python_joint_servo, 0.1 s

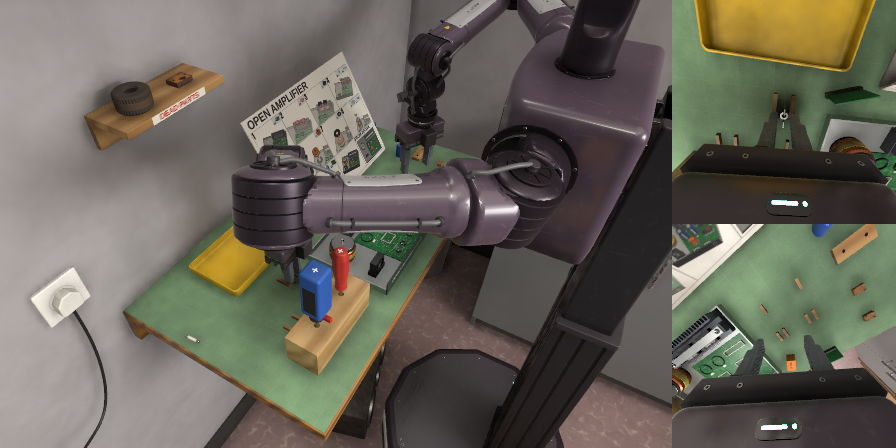R joints 109 53 -119 130 -72 0 14, 354 -200 92, 0 0 -100, -50 -87 0, 57. L joints 101 42 -124 104 -63 2 -29, 453 210 30, -1 0 -100, 2 -100 0, 18. Torso joints 772. Base. Camera 33 731 804, 37 -62 -69, -86 -51 -1
right.servo_j([1.905, 0.931, -2.084, 2.270, -1.260, -0.002, 0.242])
right.gripper.move(0.057)
left.servo_j([1.770, 0.738, -2.165, 1.821, -1.095, 0.034, -0.504])
left.gripper.move(0.018)
torso.move(0.772)
base.move(0.000, 0.000, 0.000)

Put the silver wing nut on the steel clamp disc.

left.servo_j([1.755, 0.736, -2.169, 1.813, -1.082, 0.024, -0.509])
